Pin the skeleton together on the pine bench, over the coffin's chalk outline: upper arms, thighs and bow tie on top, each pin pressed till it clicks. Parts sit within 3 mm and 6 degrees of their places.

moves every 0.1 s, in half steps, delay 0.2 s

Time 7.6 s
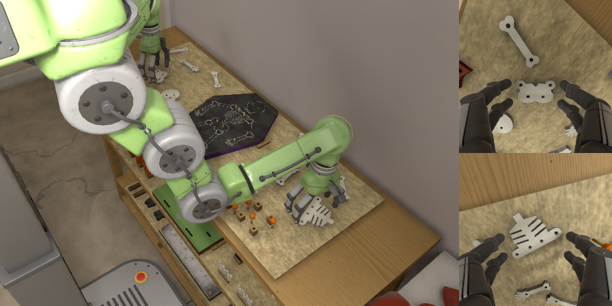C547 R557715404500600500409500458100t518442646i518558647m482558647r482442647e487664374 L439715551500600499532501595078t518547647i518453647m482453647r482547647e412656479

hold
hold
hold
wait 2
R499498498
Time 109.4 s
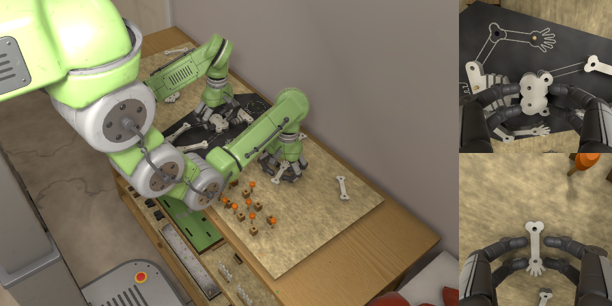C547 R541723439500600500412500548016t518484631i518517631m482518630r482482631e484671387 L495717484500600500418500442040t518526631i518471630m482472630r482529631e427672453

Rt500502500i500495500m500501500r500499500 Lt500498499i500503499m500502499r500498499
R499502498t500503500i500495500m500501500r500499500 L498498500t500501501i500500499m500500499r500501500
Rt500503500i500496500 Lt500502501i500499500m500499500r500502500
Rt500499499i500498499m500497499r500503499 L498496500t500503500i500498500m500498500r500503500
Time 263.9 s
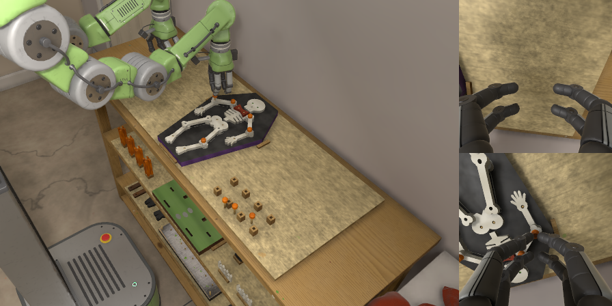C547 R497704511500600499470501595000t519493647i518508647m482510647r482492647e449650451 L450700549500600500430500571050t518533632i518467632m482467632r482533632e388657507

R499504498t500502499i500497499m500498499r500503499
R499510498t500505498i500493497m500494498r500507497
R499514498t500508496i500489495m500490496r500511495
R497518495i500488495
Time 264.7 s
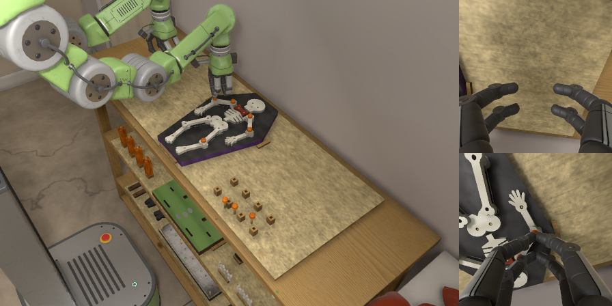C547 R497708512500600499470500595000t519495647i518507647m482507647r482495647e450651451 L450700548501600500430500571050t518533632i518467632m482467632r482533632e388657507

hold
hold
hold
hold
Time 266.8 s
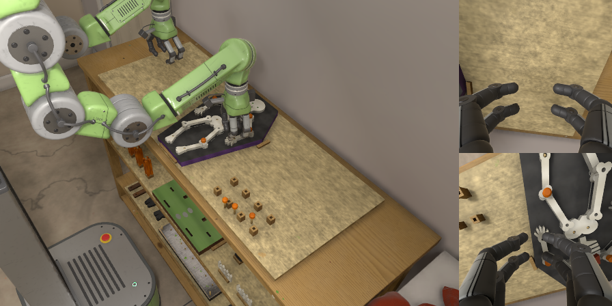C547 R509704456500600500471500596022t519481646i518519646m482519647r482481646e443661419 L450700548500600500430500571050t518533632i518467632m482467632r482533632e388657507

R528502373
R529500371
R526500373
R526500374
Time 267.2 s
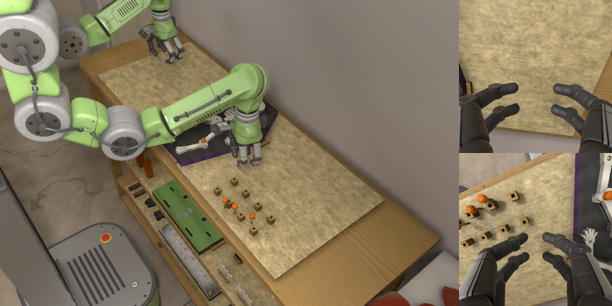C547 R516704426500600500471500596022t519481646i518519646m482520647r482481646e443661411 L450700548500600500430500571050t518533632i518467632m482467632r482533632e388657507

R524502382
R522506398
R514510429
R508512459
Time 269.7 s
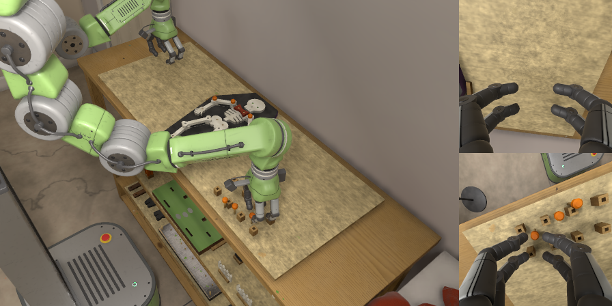C547 R522712397499600500471500596020t519482646i518518646m482518647r482482646e446662403 L450700548500600500430500571050t518533632i518467632m482467632r482533632e388657507

Rt500504500i500495500m500495500r500504500
Rt500502500i500500501m500495500r500504500
R498496500t500499500i500501500m500495500r500504500
R498488500i500500499m500495500r500504500
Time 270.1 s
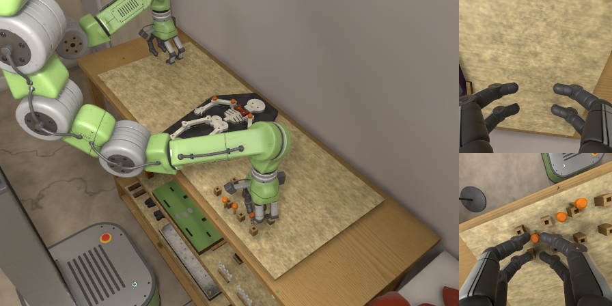C547 R522713397500600500471500596012t519486647i518514647m482512647r482487646e446662403 L450700548500600500430500571050t518533632i518467632m482467632r482533632e388657507

R498478500m500495500r500504500
R496460501m500495500r500504501
R492446506r500504500
R484448523t500501500i500498500m500498499r500501500
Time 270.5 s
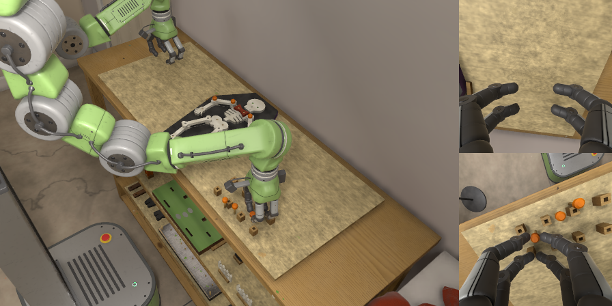C547 R522708397500600500471500596014t519485647i518515647m482506647r482491647e447661402 L450700548500600500430500571050t518533632i518467632m482467632r482533632e388657507

R475458541t500507498i500491497m500490495r500509496
R460474566t500512495i500483493m500483491r500516492
R452486585t500514494i500480491m500480489r500520489
R445494593
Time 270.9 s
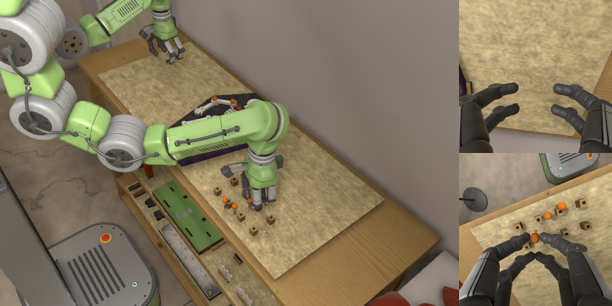C547 R518700405500600500471500596010t519487646i518513646m482504646r482493647e443659405 L450700548500600500430500571050t518533632i518467632m482467632r482533632e388657507

R445494595
R444496597
R442498597
R442496597
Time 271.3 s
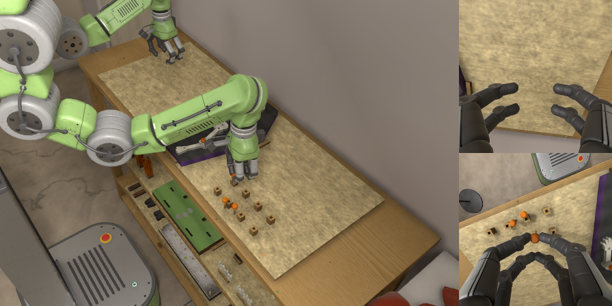C547 R507699425500600500471500596009t519487646i518512646m482504646r482493646e435660410 L450700548500600500430500571050t518533632i518467632m482467632r482533632e388657507

R445496595
R445496595
R444498597
R444498597
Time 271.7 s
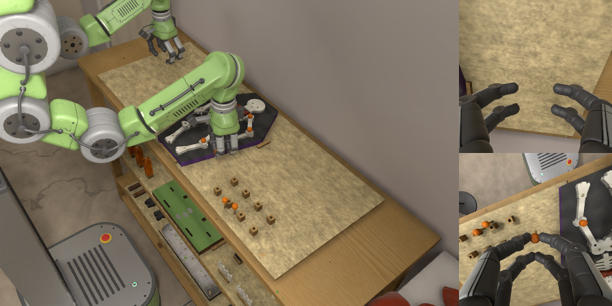C547 R497698443500600500471501596009t519487646i518512646m482504646r482493646e430661413 L450700548500600500430500571050t518533632i518467632m482467632r482533632e388657507

R444498597
R445498595
R445502593
R451508587
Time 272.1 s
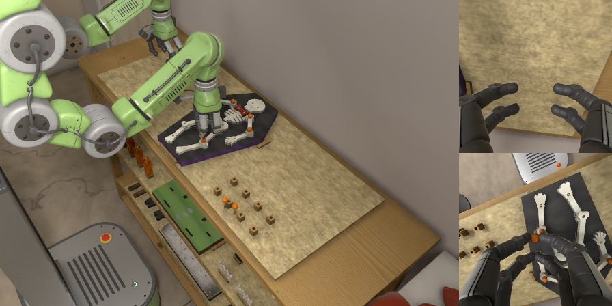C547 R486698463500600499471501596009t519487646i518512646m482504646r482493646e429662418 L450700549500600500430500571050t518533632i518467632m482467632r482533632e388657507

R459512574
R471516550
R483516527
R491512510
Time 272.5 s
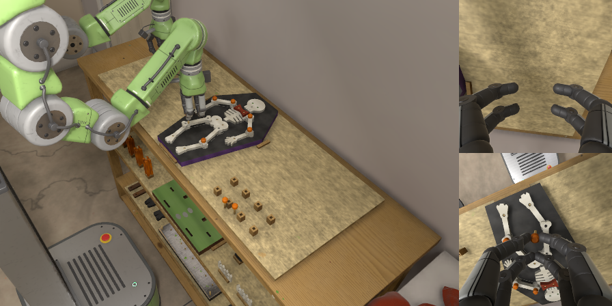C547 R476700480500600499471501596009t519487646i518512646m482504646r482493646e430664425 L450700549500600500430500571050t518533632i518467632m482467632r482533632e388657507

R498506501
Re492468490
Re492466490
Re492466490
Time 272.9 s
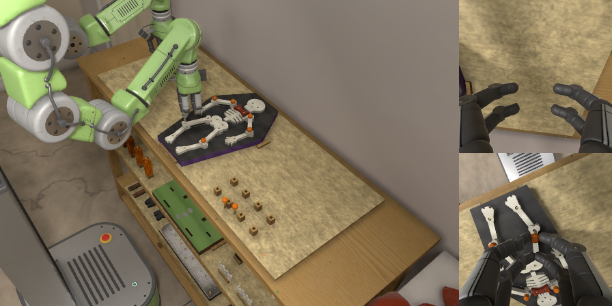C547 R475703482500600500471500596009t519487646i518512646m482504646r482493646e430666425 L450700549500600500430500571050t518533632i518467632m482467632r482533632e388657507

Re492466490
Re492466490
Re492466490
R499500496
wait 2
R499498498
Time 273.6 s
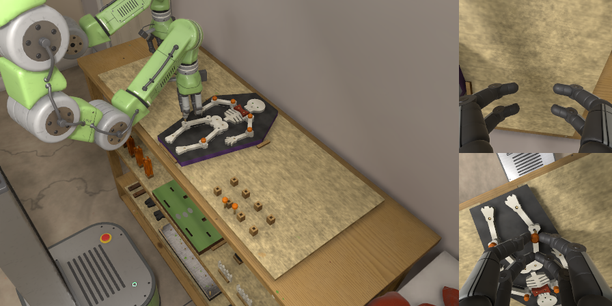C547 R475703482500600500471500596009t519487646i518512646m482504646r482493646e430666425 L450700549500600500430500571050t518533632i518467632m482467632r482533632e388657507

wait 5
R498500500499500498500
R498502500495500495500
R498504500
R496506499
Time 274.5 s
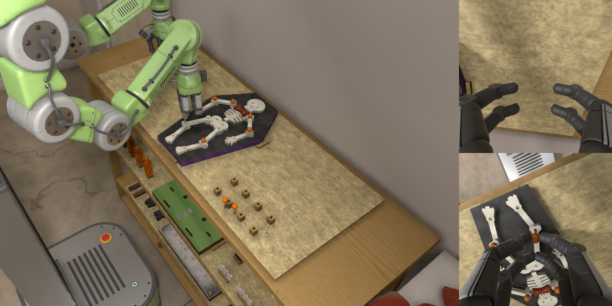C547 R475703482501600499471501596009t519487646i518512646m482504646r482493646e429666425 L450700549500600500430500571050t518533632i518467632m482467632r482533632e388657507

R498508500
R499510498
R500510498
R500510498
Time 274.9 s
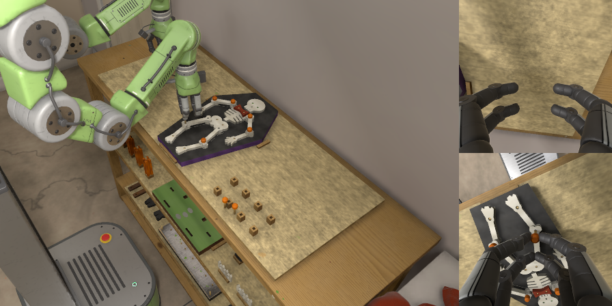C547 R475705482502600498471503596009t519487646i518512646m482504646r482493646e429667425 L450700549500600500430500571050t518533632i518467632m482467632r482533632e388657507

R498510500
R498510500
R498508500
hold
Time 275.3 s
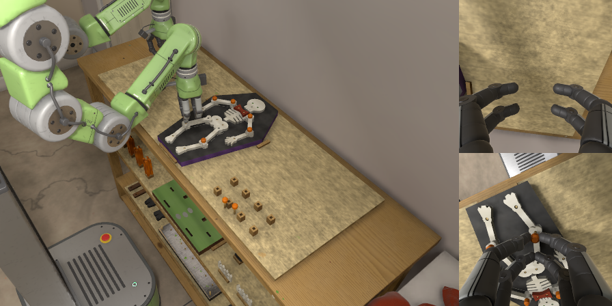C547 R475707482502600498471502596009t519487646i518512646m482504646r482493646e429668425 L450700549500600500430500571050t518533632i518467632m482467632r482533632e388657507

hold
hold
R499504498
R499508498t500510496i500486494m500485492r500514493
R499508498t500503499i500495498m500495498r500505498
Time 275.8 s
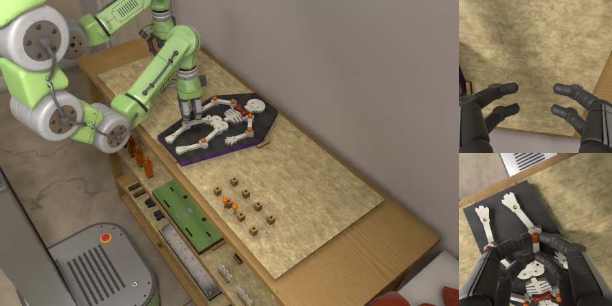C547 R475708482502600498471502596009t519487646i518512646m482504646r482493646e429668425 L450700549500600500430500571050t518533632i518467632m482467632r482533632e388657507

Rt500499500i500501500m500501500r500499500
Rt500499500i500501500m500501500r500499500
Rt500498500i500502500m500502500r500499500
Rt500498500i500502500m500502500r500498500
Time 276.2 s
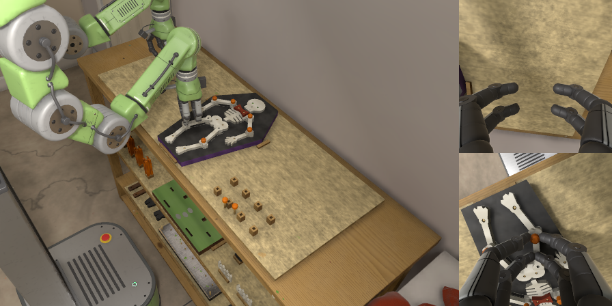C547 R475709482502600498471503596012t519485646i518514646m482506647r482491647e429669425 L450700549500600500430500571050t518533632i518467632m482467632r482533632e388657507

Rt500496500i500504500m500504500r500497500
Rt500497500i500503500m500505500r500495500
Rt500499500i500501500m500509500r500493500
Rt500501500m500508500
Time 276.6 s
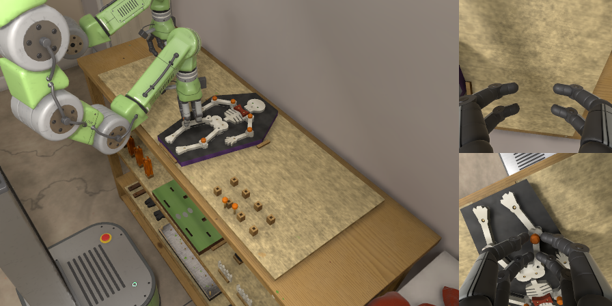C547 R475709482502600498471502596020t519481646i518518646m482510647r482488647e429669425 L450700549500600500430500571050t518533632i518467632m482467632r482533632e388657507

hold
hold
R499496498
R499480498
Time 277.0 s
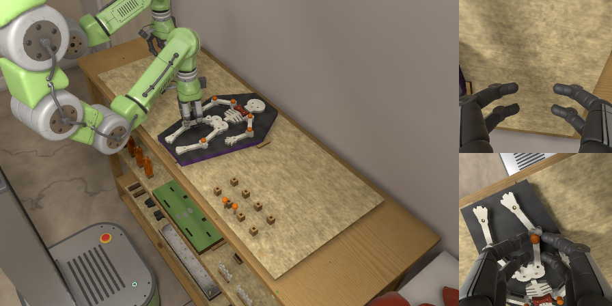C547 R475709482502600498471502596018t519483646i518517646m482517647r482483647e429669425 L450700549500600500430500571050t518533632i518467632m482467632r482533632e388657507

R500466500t500502500i500498500m500497500r500503500
R500470500t500504500i500496500m500495500r500505500
R500486500t500504500m500495500r500505500
Rt500504500i500496500m500495500r500505500
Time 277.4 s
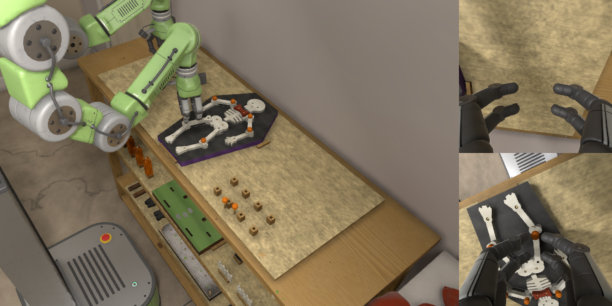C547 R475704482502600498471502596013t519485646i518515646m482514647r482486647e429667425 L450700549500600500430500571050t518533632i518467632m482467632r482533632e388657507

Rt500504500i500496500m500495500r500505500
Rt500504500i500496500m500495500r500505500
R499500498t500504500i500496500m500495500r500505500
R499502498t500504500i500496500m500495500r500505500
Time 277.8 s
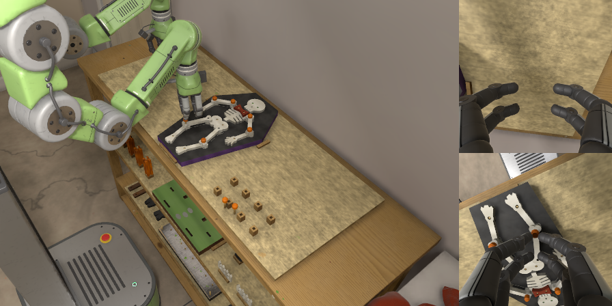C547 R475704482502600498471502596005t519490646i518511646m482509647r482491647e429666426 L450700549500600500430500571050t518533632i518467632m482467632r482533632e388657507

R499506498t500504500i500496500
R499510498t500504500i500496500
R499512498t500502499i500497498m500494497r500506497
R499516498t500505498i500491496m500489495r500511495
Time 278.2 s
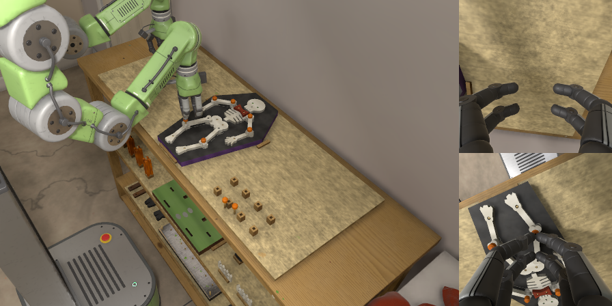C547 R475705482502600498471502596000t519494647i518508647m482507648r482493648e429667425 L450700549500600500430500571050t518533632i518467632m482467632r482533632e388657507

R497522497
R497522497
R497520497
R497516495
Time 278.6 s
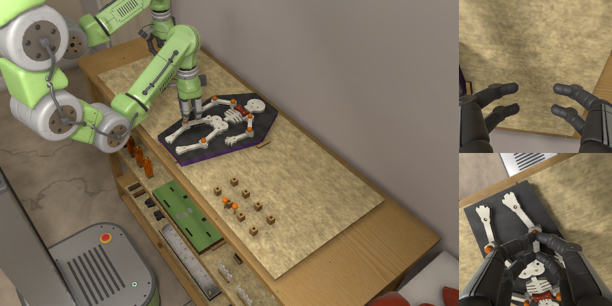C547 R475708482502600498471502596000t519495646i518508646m482506647r482494647e429668425 L450700549500600500430500571050t518533632i518467632m482467632r482533632e388657507

hold
hold
R499506498
R499496496
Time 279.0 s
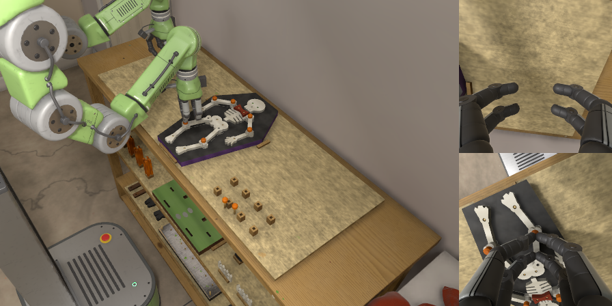C547 R475708482502600498471502596000t519495646i518508646m482506647r482494647e429668425 L450700548501600500430500571050t518533632i518467632m482467632r482533632e388657507

R500488494
R503482486500502498500
R514480462500504498500t499505497i500491496m500488495r500511495
R526480437500506500500r500512495
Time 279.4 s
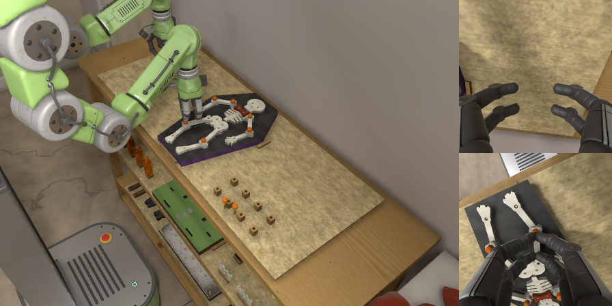C547 R476706481502600498472503596000t519495646i518507646m482506647r482494647e429668425 L450700549500600500430500571050t518533632i518467632m482467632r482533632e388657507

R539488411500508500500t500501499i500496498m500494497r500506497
R547496394500510500500t500492500i500505500m500505499r500495499
R552500385500512500500t500487500i500512500m500513499r500487499
R552500385500512500500t500488501i500512501m500513500r500487500
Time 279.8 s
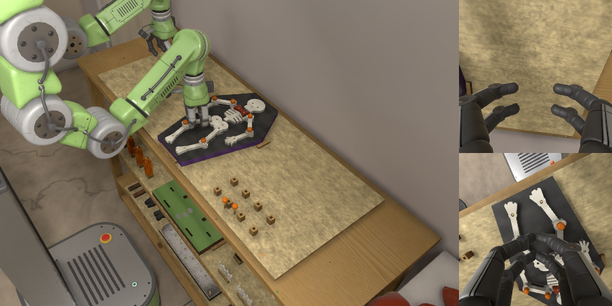C547 R483704465502600498477502597000t518492646i518507646m482507647r482493647e428667418 L450700548501600500430500571050t518533632i518467632m482467632r482533632e388657507

R552502385500510500500
R552502383500510500500
R552502383500512500500
R552502383498512500500
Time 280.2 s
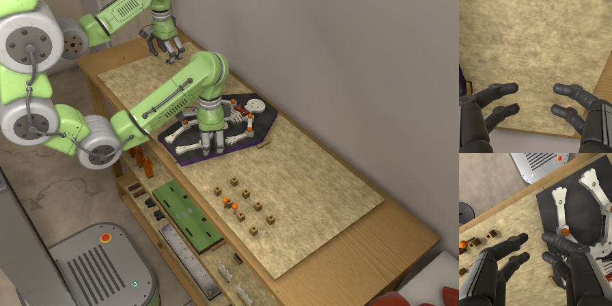C547 R494704441501600500484500599022t518481647i518519647m482519647r482481647e427667411 L450700548500600500430500571050t518533632i518467632m482467632r482533632e388657507

R552500383498510500500
R552500385500510500500
R549502395500510500500
R542506409498510500500
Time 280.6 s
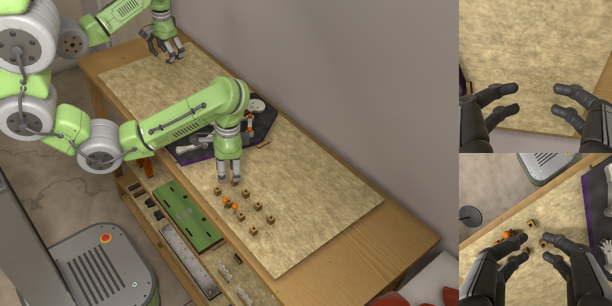C547 R505704417500600501492499600022t518481647i518519647m482520647r482480647e432666407 L450700548500600500430500571050t518533632i518467632m482467632r482533632e388657507

R528510437
R515512465498504500500
R504510484
R499504496
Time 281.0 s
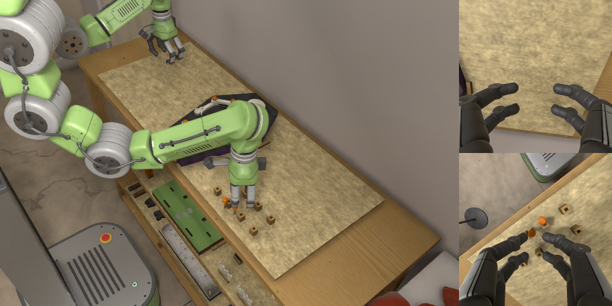C547 R512707403500600500497500600022t518481647i518519647m482520647r482480647e438666405 L450700548500600500430500571050t518533632i518467632m482467632r482533632e388657507

hold
hold
hold
hold
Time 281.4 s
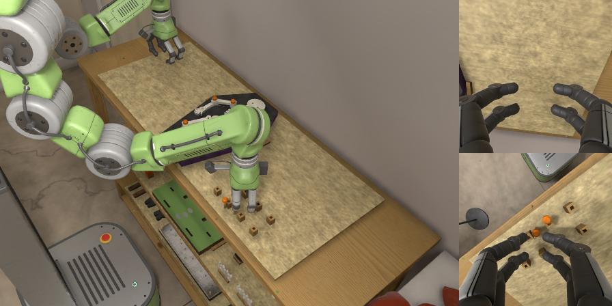C547 R512707403500600500497500600022t518481647i518519647m482520647r482480647e438666404 L450700548500600500430500571050t518533632i518467632m482467632r482533632e388657507

hold
hold
R498498501
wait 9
R498504501
R498512501
R498518500
R496522499500498500500t500504500i500497500m500497500r500503500
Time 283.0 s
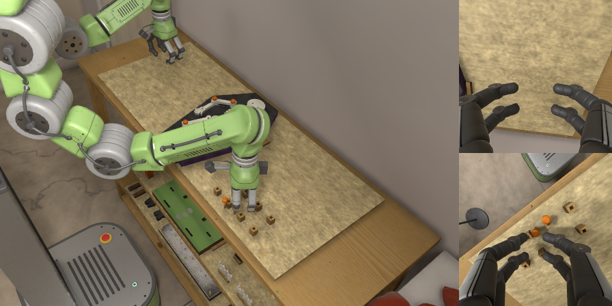C547 R512709403500600500497500600022t518481647i518519647m482520647r482480647e437667405 L450700548500600500430500571050t518533632i518467632m482467632r482533632e388657507

R498516500t500506500i500495500m500495500r500505500
R498508500t500506500i500495500m500495500r500505500
R498502500t500506500i500495500m500495500r500505500
Rt500501500i500499500m500495500r500505500
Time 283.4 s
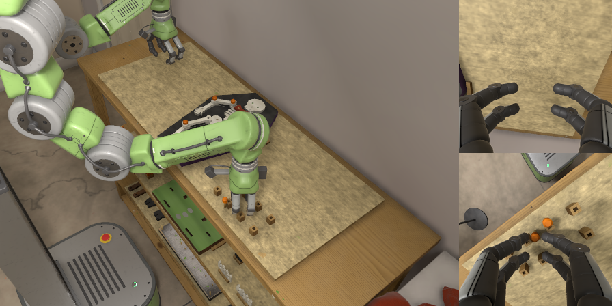C547 R512712403500600500497500600014t518485647i518516647m482516647r482484647e437668405 L450700548500600500430500571050t518533632i518467632m482467632r482533632e388657507

Rm500495500r500505500
R498496500t500500499m500494500r500506500
R498488500m500494500r500506500
R498478500m500494500r500506500
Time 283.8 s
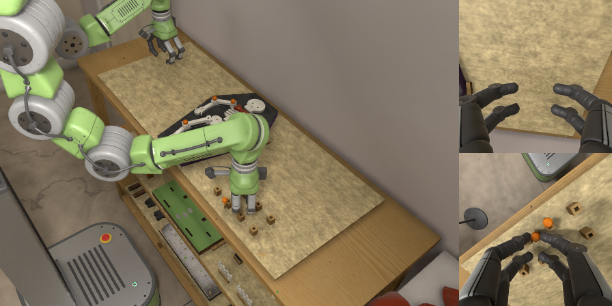C547 R512712403500600500497500600013t518486647i518515647m482510647r482490647e437668405 L450700548500600500430500571050t518533632i518467632m482467632r482533632e388657507

R498472500t500506498i500491497m500494497r500506497
R498470501t500511496i500484494m500488493r500512493
R496460509t500515493i500479490m500482489r500518489
R492452523
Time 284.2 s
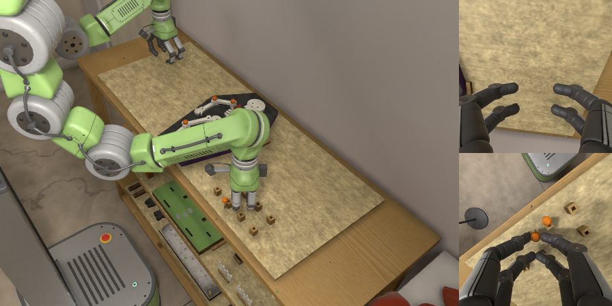C547 R512708403500600500497500600011t518487647i518514647m482506647r482494647e438666405 L450700548500600500430500571050t518533632i518467632m482467632r482533632e388657507

R485458550i500479491
R478474577t500514494
R475486597
R474490609
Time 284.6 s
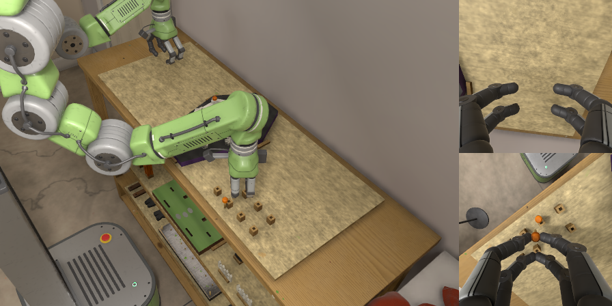C547 R509700413500600500497500600009t518488646i518513647m482505645r482495645e437663407 L450700548500600500430500571050t518533632i518467632m482467632r482533632e388657507

R473494615
R471496614
R471496614
R471494614
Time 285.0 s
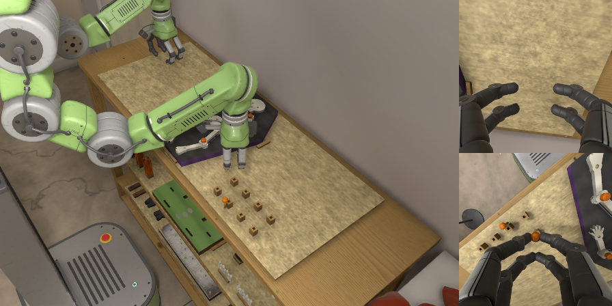C547 R505699433500600499497501600009t518488646i518513647m482505645r482495645e436663413 L450700548500600500430500571050t518533632i518467632m482467632r482533632e388657507

R471496612
R471498614
R471500614
R471500612
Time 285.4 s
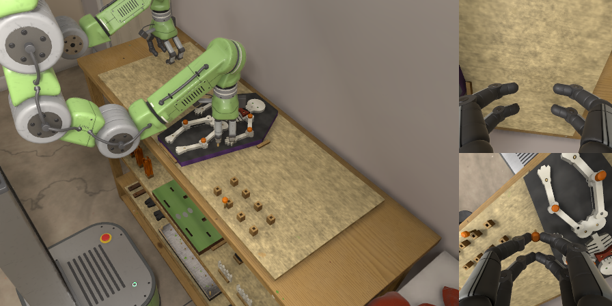C547 R499698460500600499497501600009t518488646i518513647m482505645r482495645e438663421 L450700548500600500430500571050t518533632i518467632m482467632r482533632e388657507

R475504605
R478510594
R483514568
R488514538
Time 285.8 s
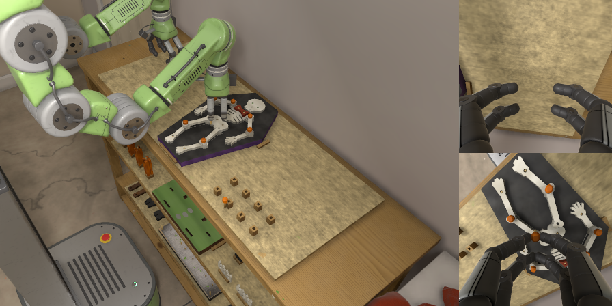C547 R494699480500600499497501600009t518488646i518513647m482505645r482495645e441663432 L450700549500600500430500571050t518533632i518467632m482467632r482533632e388657507

R494510515
R498506501
hold
hold
